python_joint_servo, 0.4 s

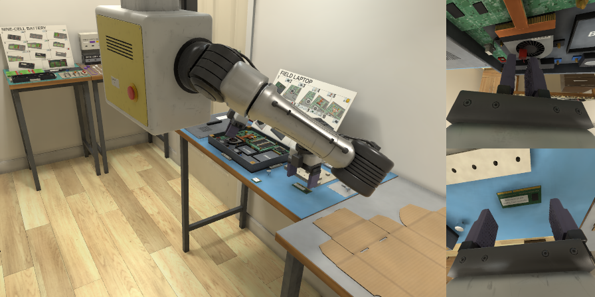R joints 45 52 -73 117 58 -85 65, 398 -236 44, 0 0 -100, -4 -100 0, 79. L joints 85 27 -120 98 97 -78 -143, 420 163 57, -36 22 -91, -52 -85 0, 17. Torso joints 377. Base. Camera -433 -840 624, 57 70 -44, 79 -62 3
right.servo_j([0.792, 0.909, -1.278, 2.048, 1.010, -1.480, 1.136])
right.gripper.move(0.079)
left.servo_j([1.480, 0.480, -2.100, 1.714, 1.692, -1.355, -2.497])
left.gripper.move(0.017)
torso.move(0.377)
base.move(0.000, 0.000, 0.000)

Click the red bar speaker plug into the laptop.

right.servo_j([0.791, 0.909, -1.278, 2.049, 1.010, -1.479, 1.136])
left.servo_j([1.472, 0.477, -2.102, 1.707, 1.687, -1.350, -2.498])
left.gripper.move(0.011)
